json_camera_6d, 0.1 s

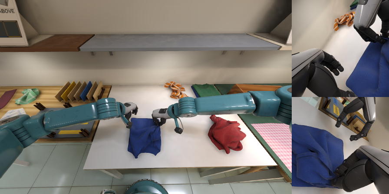R 69 151 556, 0 70 71, -87 -35 34, 0, tips 15 36 125, 21 49 125, 4 47 125. L -79 114 545, 0 70 72, -41 66 -63, 52, tips 15 -13 124, 21 -80 125, 4 -80 125. Base. Head -1 46. Camera 1339, 0 -70 -72
{"right": {"position": [0.069, 0.151, 0.556], "rotation": [-0.490, 0.624, -0.609, -0.872, -0.348, 0.345], "gripper": 0.000, "thumb": [0.015, 0.036, 0.125], "index": [0.021, 0.049, 0.125], "middle": [0.004, 0.047, 0.125]}, "left": {"position": [-0.079, 0.114, 0.545], "rotation": [0.912, 0.295, -0.285, -0.411, 0.655, -0.634], "gripper": 0.052, "thumb": [0.015, -0.013, 0.124], "index": [0.021, -0.080, 0.125], "middle": [0.004, -0.080, 0.125]}, "base": [0.000, 0.000, 0.000], "head": [-0.017, 0.800]}

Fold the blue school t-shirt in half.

{"right": {"position": [0.069, 0.148, 0.552], "rotation": [-0.490, 0.626, -0.606, -0.872, -0.356, 0.336], "gripper": 0.000, "thumb": [0.019, 0.070, 0.109], "index": [0.018, 0.027, 0.113], "middle": [0.005, 0.037, 0.119]}, "left": {"position": [-0.079, 0.114, 0.545], "rotation": [0.912, 0.295, -0.285, -0.411, 0.655, -0.634], "gripper": 0.052, "thumb": [0.015, -0.013, 0.124], "index": [0.021, -0.080, 0.125], "middle": [0.004, -0.080, 0.125]}, "base": [0.000, 0.000, 0.000], "head": [-0.017, 0.800]}
